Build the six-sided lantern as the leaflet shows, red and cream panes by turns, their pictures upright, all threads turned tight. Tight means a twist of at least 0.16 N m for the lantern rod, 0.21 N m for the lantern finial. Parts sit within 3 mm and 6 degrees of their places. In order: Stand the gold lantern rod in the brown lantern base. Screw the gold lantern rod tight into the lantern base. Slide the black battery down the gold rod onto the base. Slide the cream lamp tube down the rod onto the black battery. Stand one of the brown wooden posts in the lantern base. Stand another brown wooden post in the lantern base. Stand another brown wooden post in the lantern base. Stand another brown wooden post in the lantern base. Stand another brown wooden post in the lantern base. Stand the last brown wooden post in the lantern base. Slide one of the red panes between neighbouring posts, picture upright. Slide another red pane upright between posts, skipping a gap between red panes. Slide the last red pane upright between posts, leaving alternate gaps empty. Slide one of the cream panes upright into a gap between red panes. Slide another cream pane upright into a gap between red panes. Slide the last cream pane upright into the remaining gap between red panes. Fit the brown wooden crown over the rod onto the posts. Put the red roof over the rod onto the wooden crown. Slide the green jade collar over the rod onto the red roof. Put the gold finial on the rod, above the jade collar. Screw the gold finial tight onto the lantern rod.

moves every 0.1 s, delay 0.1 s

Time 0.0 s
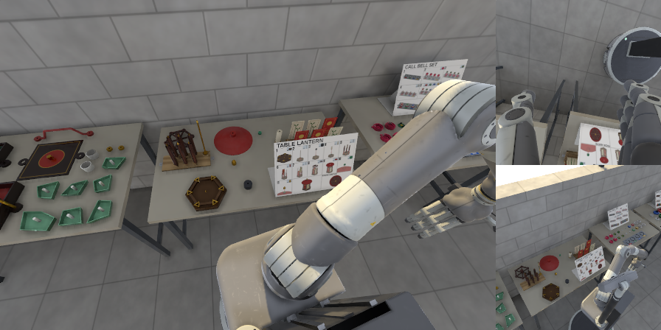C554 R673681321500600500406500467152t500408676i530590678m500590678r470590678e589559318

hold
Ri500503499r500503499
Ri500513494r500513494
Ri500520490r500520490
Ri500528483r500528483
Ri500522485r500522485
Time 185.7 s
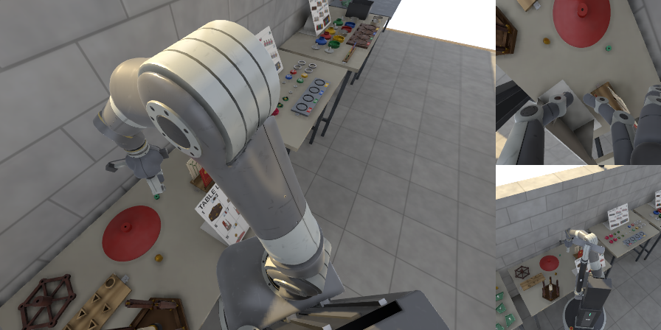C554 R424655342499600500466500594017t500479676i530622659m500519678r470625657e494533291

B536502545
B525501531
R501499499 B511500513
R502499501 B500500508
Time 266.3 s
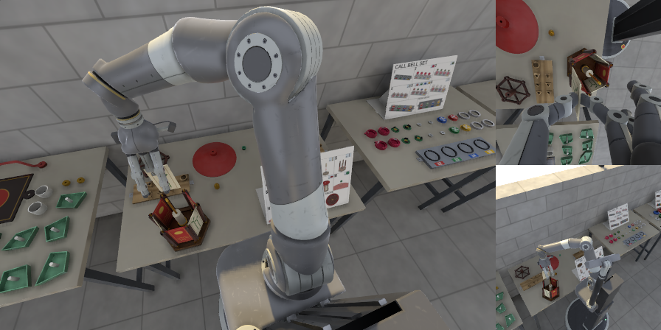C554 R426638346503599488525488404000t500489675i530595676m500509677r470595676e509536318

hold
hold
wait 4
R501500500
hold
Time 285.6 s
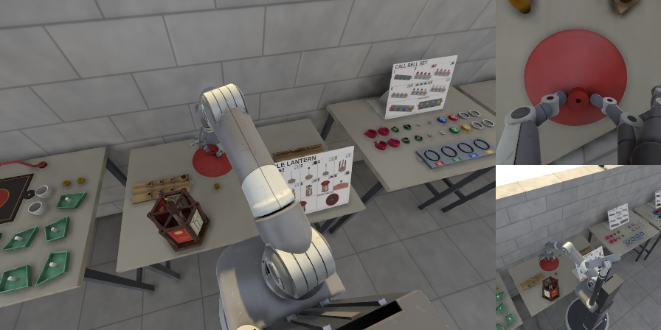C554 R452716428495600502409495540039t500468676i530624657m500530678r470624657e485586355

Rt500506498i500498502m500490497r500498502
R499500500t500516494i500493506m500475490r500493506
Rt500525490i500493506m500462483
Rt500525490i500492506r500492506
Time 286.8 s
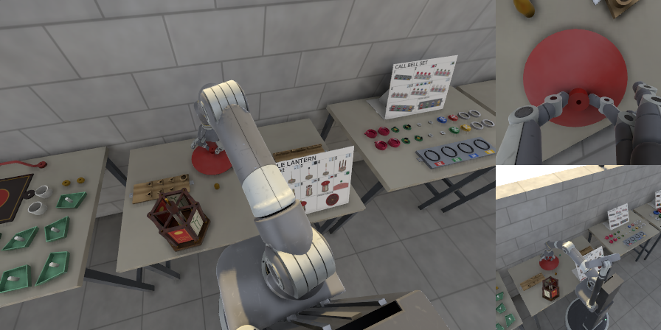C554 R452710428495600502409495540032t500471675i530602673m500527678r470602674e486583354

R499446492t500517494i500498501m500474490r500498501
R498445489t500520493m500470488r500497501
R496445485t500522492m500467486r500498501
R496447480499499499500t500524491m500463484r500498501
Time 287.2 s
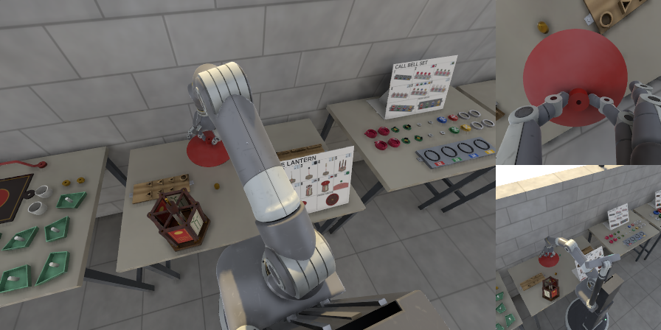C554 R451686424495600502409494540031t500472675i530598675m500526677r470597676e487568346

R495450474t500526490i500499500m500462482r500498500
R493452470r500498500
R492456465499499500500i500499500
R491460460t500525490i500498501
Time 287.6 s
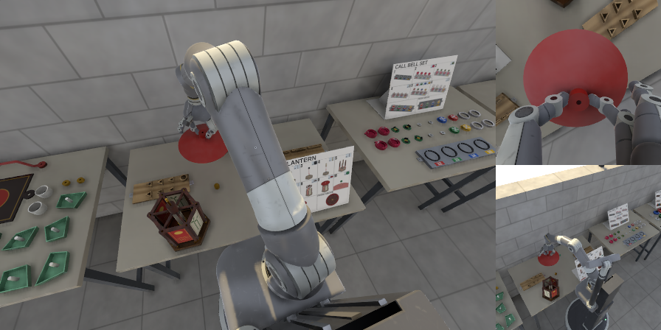C554 R448664412495600502408494539030t500472675i530597675m500526677r470594676e490553333

R491465456499499499500
R490469453
R489475450499499499500
R489478448499498500500
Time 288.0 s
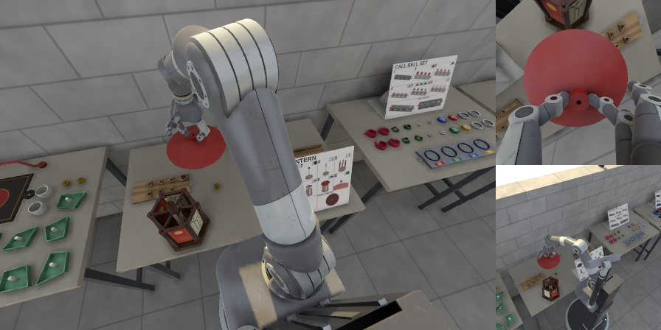C554 R444649392495600502408495538030t500472675i530595676m500526677r470595676e495540317

R488482447
R488484447499499499500
R488485446499499499500
R488485446499498500500
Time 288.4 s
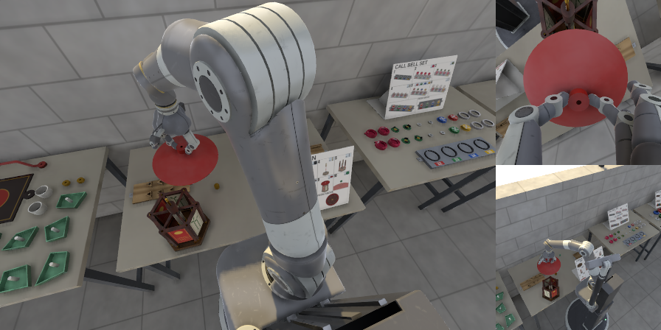C554 R439641369495600502407495536030t500472675i530595676m500526677r470595676e501532302

R489486446
R489487446499499499500
R488490447499499499500
R489494451499499500500
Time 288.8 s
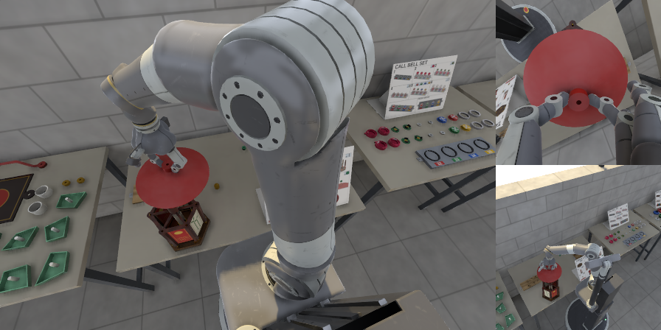C554 R434636345495600502406495534030t500472675i530595676m500526677r470595676e509527290

R492503461499499500500
R494510472499499500500
R495513485
R498513493
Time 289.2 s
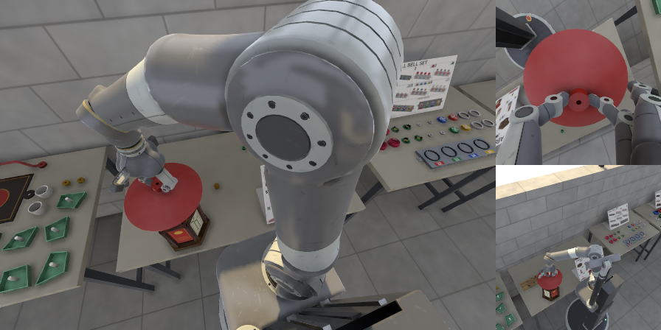C554 R431638329495600501406495533030t500472675i530595676m500526677r470595676e512526285

R500510498
R501506500
hold
hold
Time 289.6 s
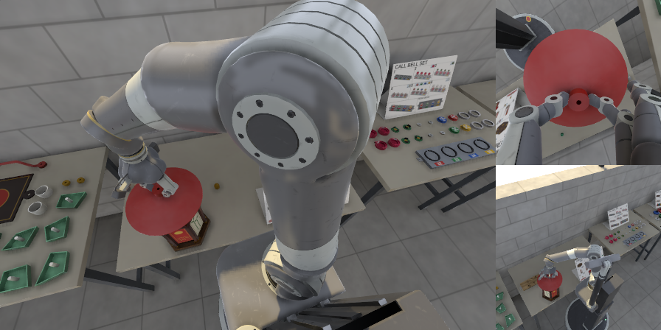C554 R430642328495600501406495532030t500472675i530595676m500526677r470595676e511526285

hold
R500500500
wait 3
R501508500
R500517500
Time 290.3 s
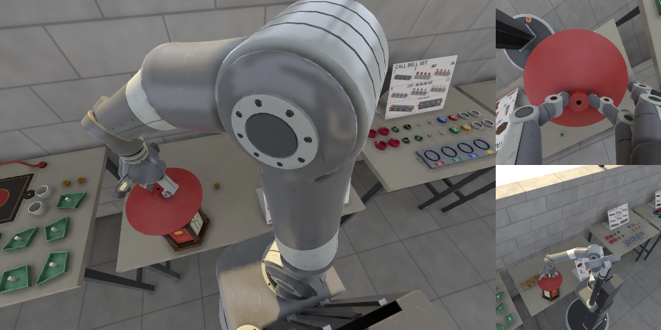C554 R430642328495600501406495533030t500472675i530595676m500526677r470595676e510526286

R500521500
R500522500
R501523499
R500522500
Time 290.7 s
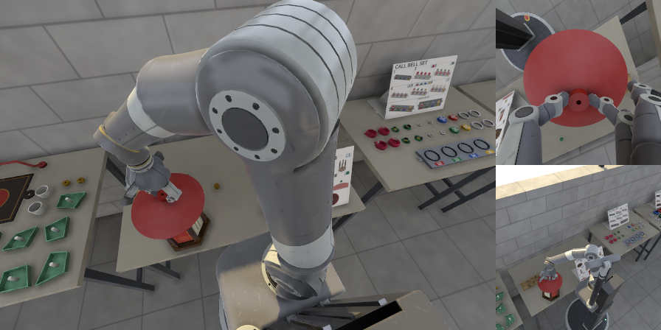C554 R430652328495600501406495533030t500472675i530595676m500526677r470595676e506527288

R501522500
R501521500
R501517500
R501513500
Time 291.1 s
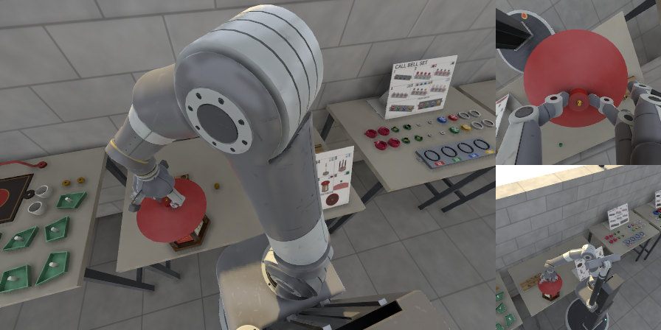C554 R431662328495600501406495532030t500472675i530595676m500526677r470595676e501529291

R501508500
R500505500
hold
hold
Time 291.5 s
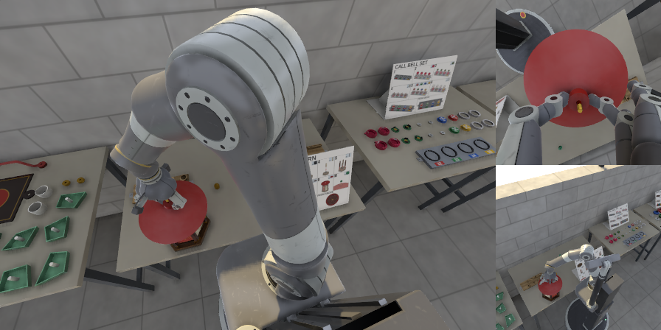C554 R430666328495600501406495533030t500472675i530595676m500526677r470595676e499530293

hold
R500501499t500515495i500501499m500475490r500502500
Rt500502503i500509495m500488499r500510496
Rt500470508i500517491m500519506r500516491
Rt500445504i500517490m500544506r500521486
R501502500t500446500i500516489m500561499r500520486
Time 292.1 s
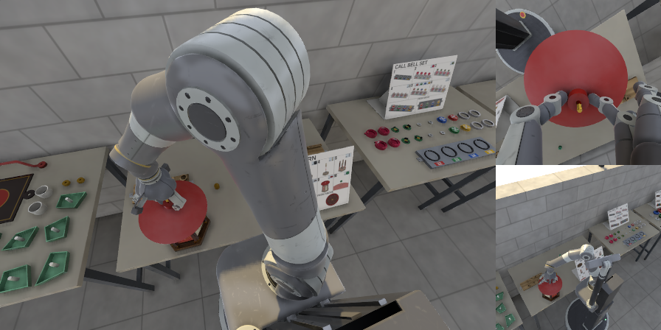C554 R430666328495600501406495533049t500460681i530608670m500533681r470606670e499530293

Rt500458493i500509493m500547495r500513490
Ri500509492m500526494r500508494
Rt500488496i500507494
Rt500495498i500505496
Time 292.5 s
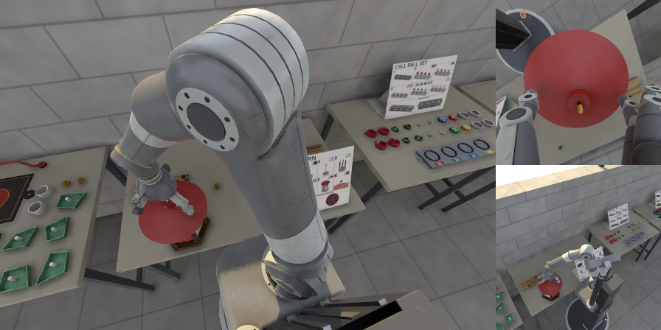C554 R431666328495600501406495533152t500411678i530617663m500588679r470624658e499530293

R500495500t500506499i500508493m500493500
R500486500t500511499m500489499
R502479503m500490499
R504477507t500508499i500503497m500490499
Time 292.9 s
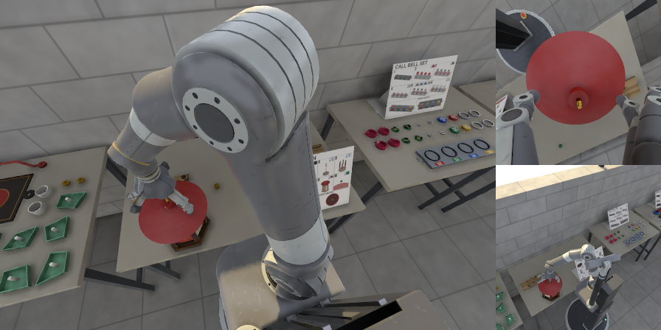C554 R431662328495600501406495532140t500417677i530622659m500580679r470624657e500530292

R507482513500500500500t500507500m500489500
R511490520t500507500m500488500
R515498528t500507499m500488500
R519507536500501499500t500507499m500488500
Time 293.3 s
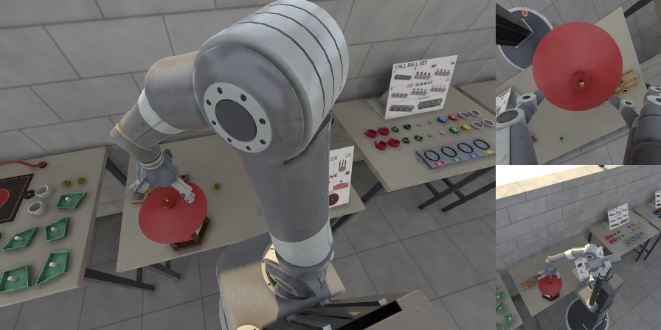C554 R435655335495600501406494532119t500425677i530621660m500568678r470624657e505528291

R521514541t500507499m500488500e490505515
R521518542t500508500m500488500
R521520540t500509500m500488500
R523521541500501499500t500509500m500488495
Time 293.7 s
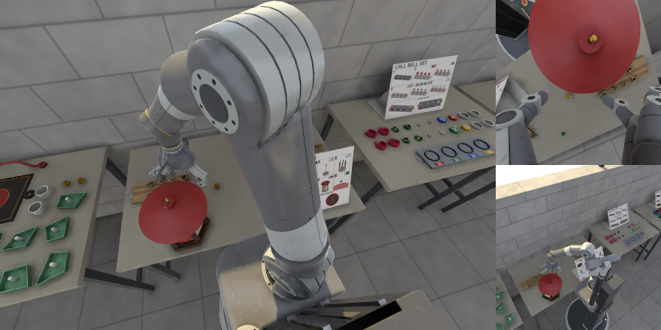C554 R444662353495600501406495533097t500433676i530621660m500553678r470624657e502530297

R523522541t500510500m500488489
R521521541501501500500t500510500m500487483
R521521540501501500500t500510500m500489487
R522521540t500509499m500490492
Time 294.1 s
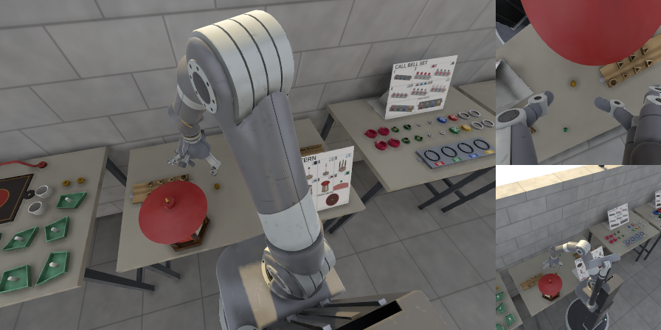C554 R453672372496600500406497534069t500444676i530621660m500536664r470624657e498535309

R522521541501501500500t500512492m500497498
R522521541t500512488m500497500
R522521540500501499500t500513484m500498500
R522521540t500512488
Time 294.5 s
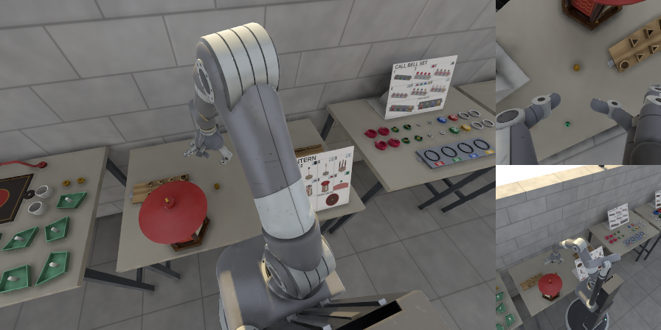C554 R463681390497600500407497535048t500458668i530621660m500530660r470624657e496543323

R522521541t500508494m500499500
R522521541501501500500t500499504i500502498m500493497r500499501
R522521540t500494505i500503497m500499500r500500499
R521521540t500499499m500501500
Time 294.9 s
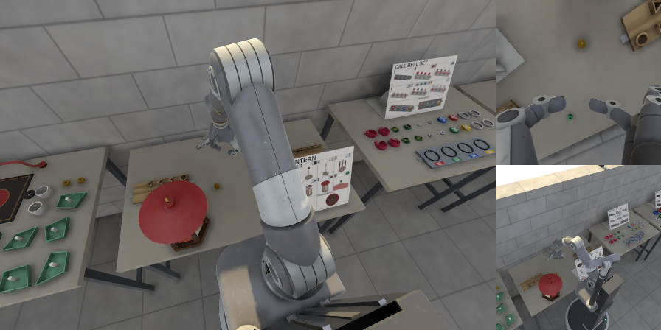C554 R473691408498600500407498536036t500466660i530621661m500526659r470624658e497554338

R521521540501501500500t500503496
R522521541
R522521541
R521522540501501499500t500503499i500505496r500503497
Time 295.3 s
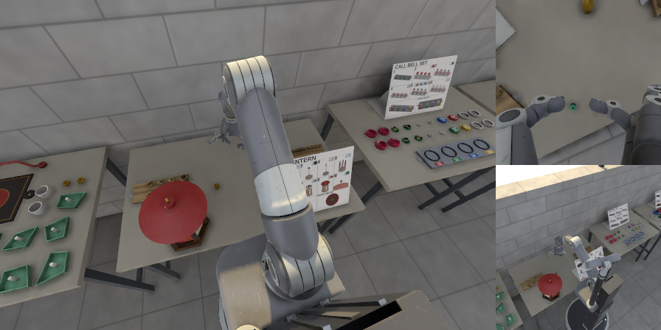C554 R482700427498600499407499537038t500467658i530620661m500528660r470619662e501567351

R520525537
R518528535t500502500r500503497
R515528529r500507494
R510527519
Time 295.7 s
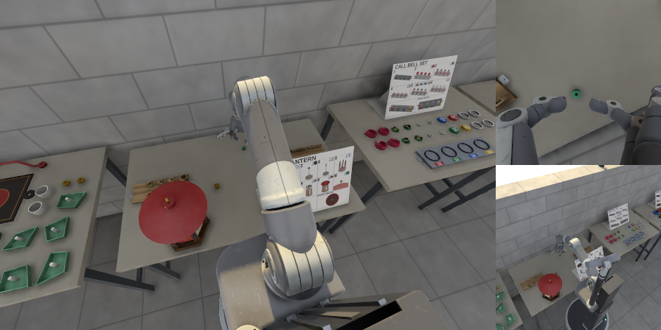C554 R491712443499600499408500538036t500469658i530625657m500528660r470617663e504584362

R505522510
R501516504r500503497
R500510501
R500506500
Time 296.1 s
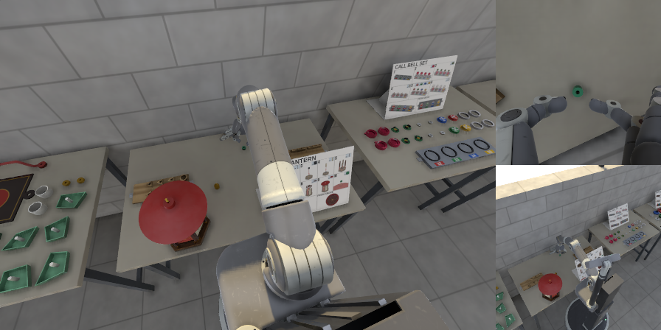C554 R493721447499600500408499538036t500469658i530625657m500528660r470624658e506596367

R499503500r500503497
hold
hold
R500500500
hold
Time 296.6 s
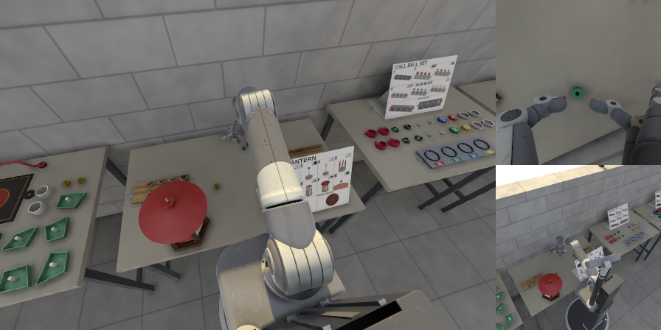C554 R493722447499600500408499538036t500469658i530625657m500528660r470622659e506597367

hold
R500506500
R501511500500501500500
R501513500
R501512501e496510501
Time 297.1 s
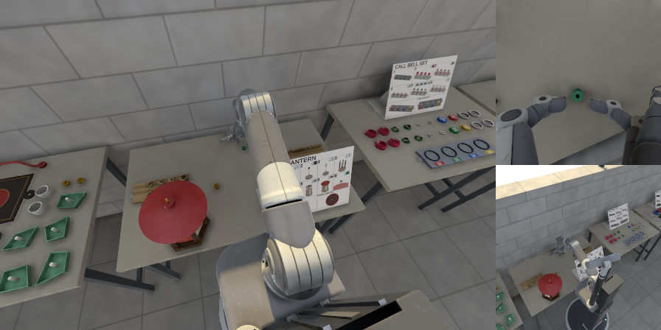C554 R493726447499600500408499539036t500469658i530625657m500528660r470622659e506599367

R500512500
R500511500
R501509501
R501508500
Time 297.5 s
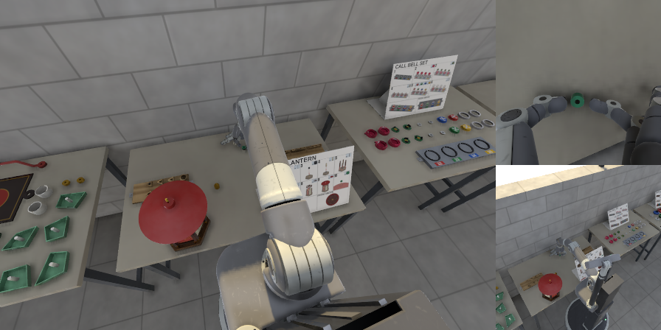C554 R493731447499600500408499539036t500469658i530625657m500528660r470622659e505603368

R500505500
R500503500
R500502500
hold
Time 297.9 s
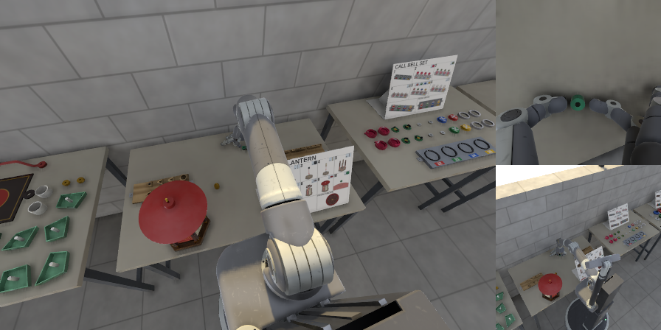C554 R493732448499600500408499539035t500469657i530625657m500528660r470622659e505605369

hold
Rt500505500m500496500r500502498
hold
Rm500496500
Rm500496500r500503497
Rt500502501m500496501
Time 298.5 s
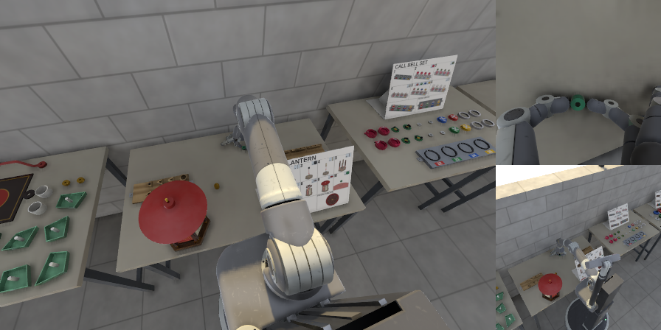C554 R493732448499600500408499539027t500473657i530625657m500524660r470621660e505605368

Rt500502501m500496501
Rt500503500m500495500
Rt500504500m500495500
Rt500504500m500495500
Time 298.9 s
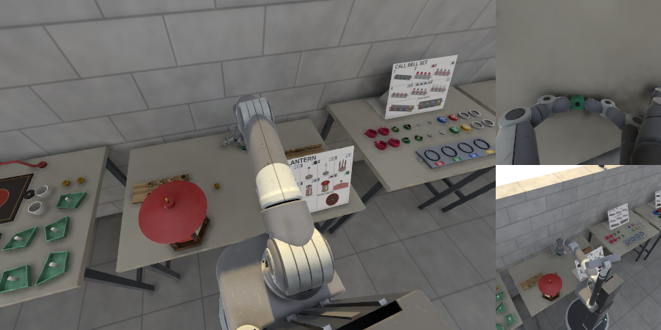C554 R493732448499600500408499539021t500475658i530625657m500519660r470621660e505605368

Rt500499500i500499501m500499499
Rt500500499i500496504m500497498r500501499
Ri500493506r500498501
Rt500502500i500493506m500496499r500497502
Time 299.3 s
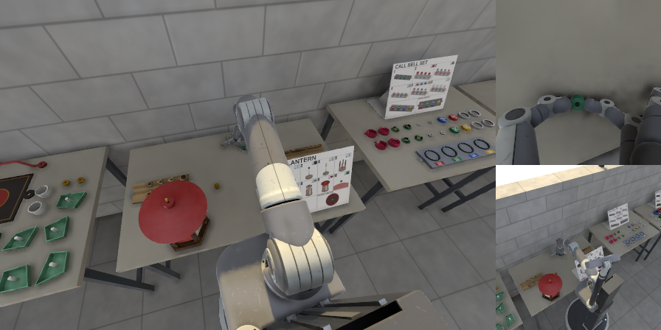C554 R493732448499600501408499539019t500476657i530623658m500518660r470620661e505605368

Ri500495504r500497502
hold
hold
R501491499i500499501r500499500
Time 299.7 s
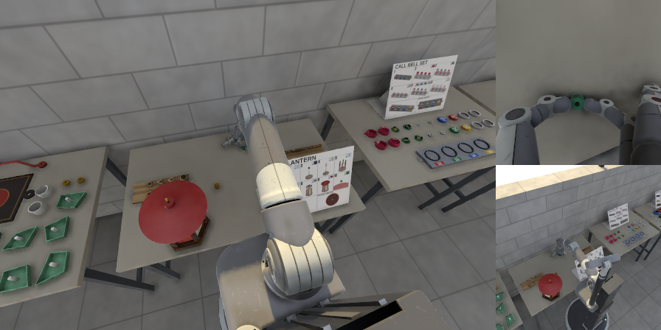C554 R493732448498600501408498539019t500476658i530616664m500518660r470615665e506604369

R501478498
R497465493
R492459485
R486457475
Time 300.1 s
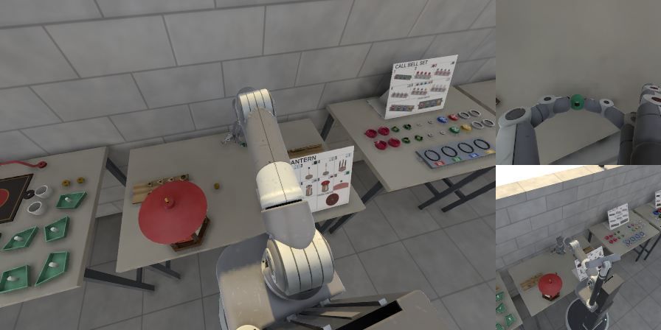C554 R492721445499600501408498539019t500476658i530615665m500518660r470610669e505596366

R482460466499499499500
R478465460
R476469456
R476472455499499500500
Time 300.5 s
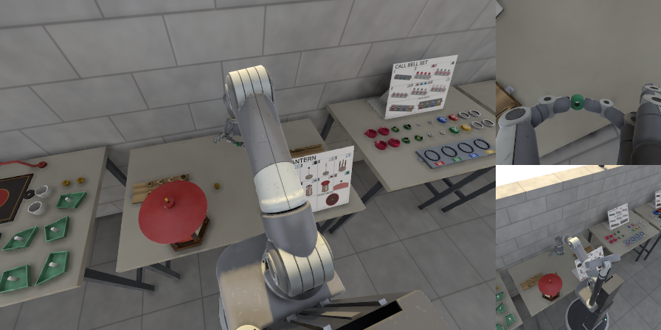C554 R484704430499600501407499538019t500476658i530615665m500518660r470609669e501575356

R475473454
R475474454
R475474454
R475474454499499500500
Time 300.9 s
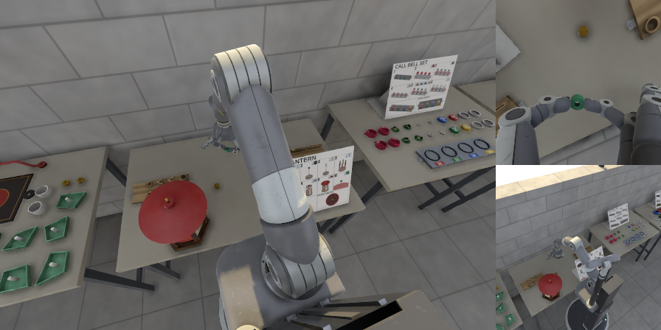C554 R473692410499600501407499537019t500476658i530615665m500518660r470609669e497558342

R475474454
R475474454
R475474454499499499500
R475474454
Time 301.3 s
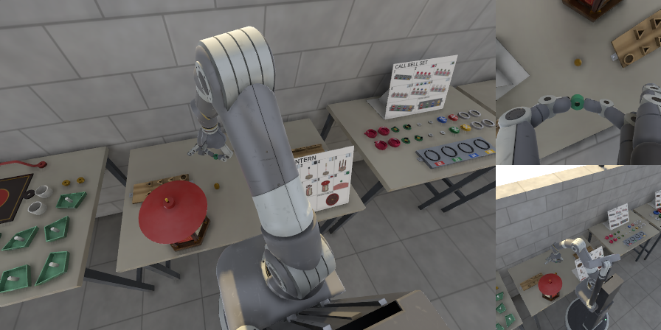C554 R462681389499600502407498536019t500476658i530615665m500518660r470609669e495545326

R475474454498499500500
R475474455
R475474455499499500500
R475474454
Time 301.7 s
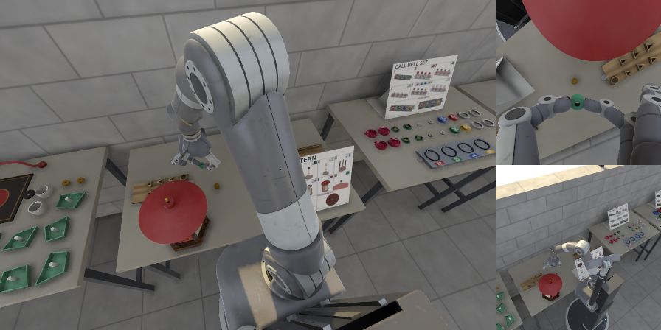C554 R451669369499600501406499535019t500476658i530615665m500518660r470609669e497536310

R475474454
R475474455499499500500
R476475455
R476479455499499499500
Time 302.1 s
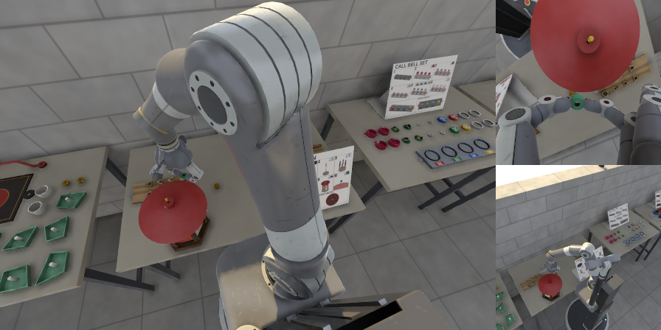C554 R441657348499600501406498534019t500476658i530615665m500518660r470609669e501530297

R477484458
R481493467
R486503476
R492510486
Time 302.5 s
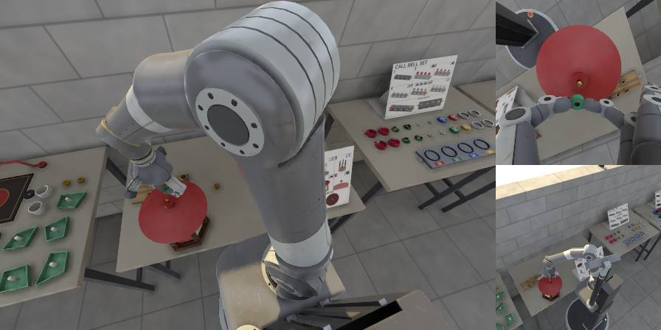C554 R432652332500600501406499533019t500476658i530615665m500518660r470609669e504528290

R497513494
R499511498500499501500
R500506500
R501503500
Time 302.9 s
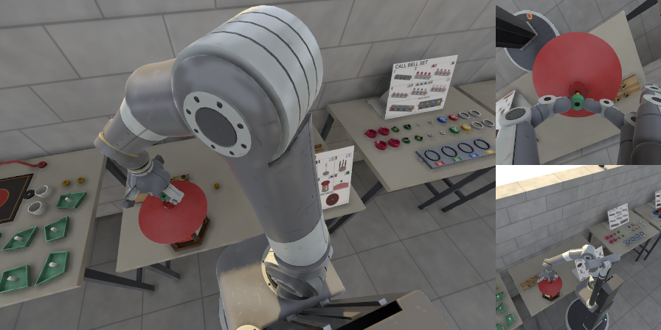C554 R430657329499600501405499532019t500476658i530615665m500518660r470609669e501529290

hold
hold
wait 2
R500504501500500499500
R500508501
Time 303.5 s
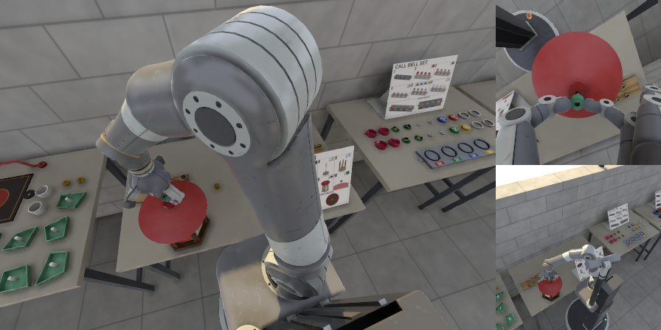C554 R430657329499600501405499532019t500476658i530615665m500518660r470609669e501529291

R500509501500500499500
R501506500
hold
hold
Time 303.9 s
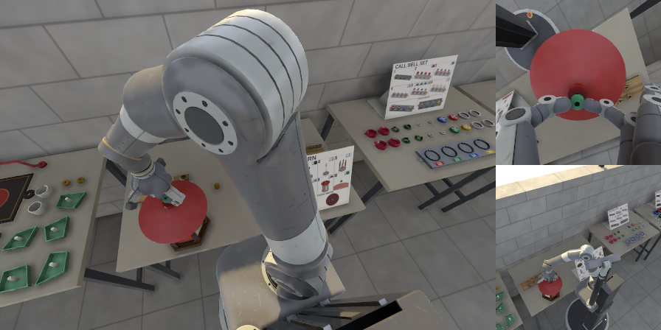C554 R430661329501600501405500532019t500476658i530615665m500518660r470609669e498530292

R500500500
hold
Rt500504498m500494498r500506495
R500503500t500509495m500487493
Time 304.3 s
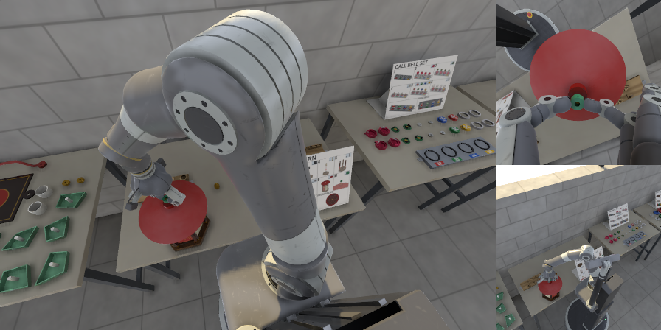C554 R430661329501600501405500532019t500476658i530615665m500518660r470609669e498530292

R500506500t500514492i500499501m500478487r500505497e494501499
R500507500t500516491i500496502m500475484r500502498
R500507500t500516492i500495503m500475485r500500499
R501506500i500495504r500497502
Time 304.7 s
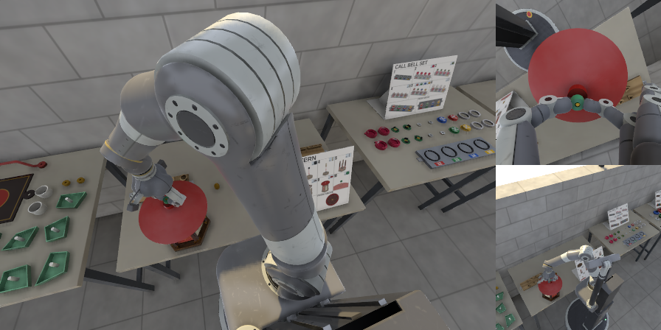C554 R430663329501600501405500532016t500478657i530613666m500517659r470612668e497531292

R500504500t500512495i500495503m500481490r500496503
R500502500t500504498i500499500m500493497r500499501
Rt500499500i500503498m500500499r500502499
Rt500497500m500502500r500503498
